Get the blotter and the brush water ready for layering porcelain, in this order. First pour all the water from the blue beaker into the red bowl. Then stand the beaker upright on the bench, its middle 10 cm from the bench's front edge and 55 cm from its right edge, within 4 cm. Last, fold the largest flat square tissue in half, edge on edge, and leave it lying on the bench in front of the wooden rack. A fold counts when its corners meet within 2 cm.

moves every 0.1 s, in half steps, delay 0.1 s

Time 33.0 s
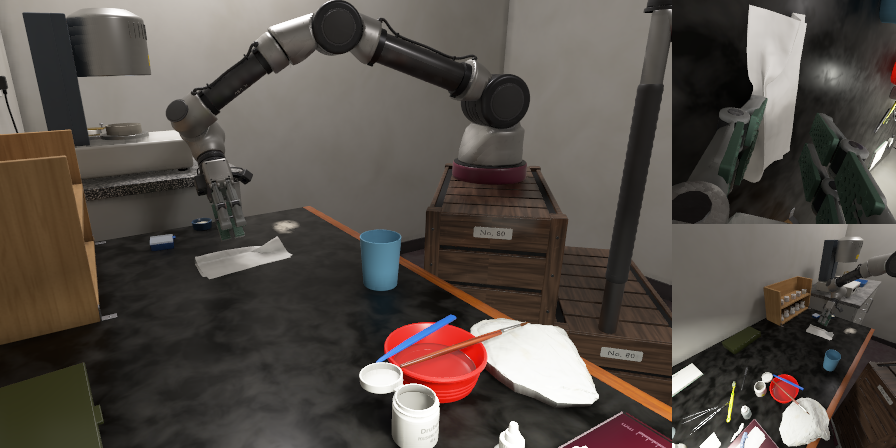C518 R441575482530574440522433429045

R512488482540564493514
R512488482540564493500
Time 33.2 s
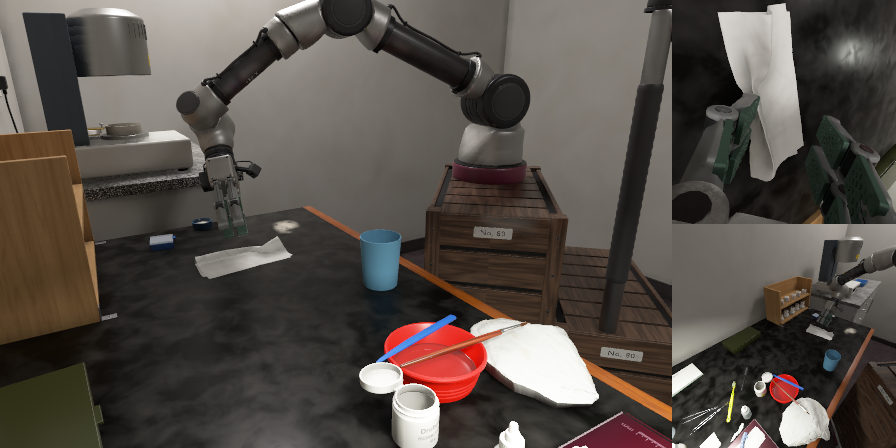C518 R442574480520581445502443418058

R512488482540562493515
R512488482542562492500
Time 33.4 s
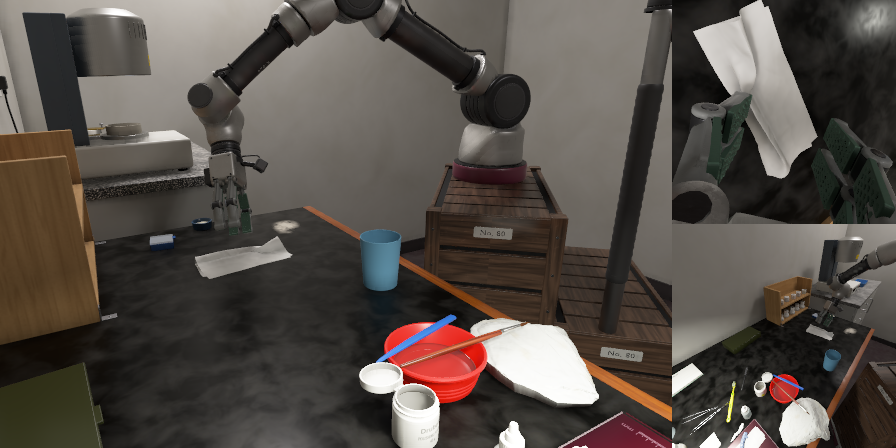C518 R444574478510588453481455412070

R512488482542564492515
R514488482542564492500
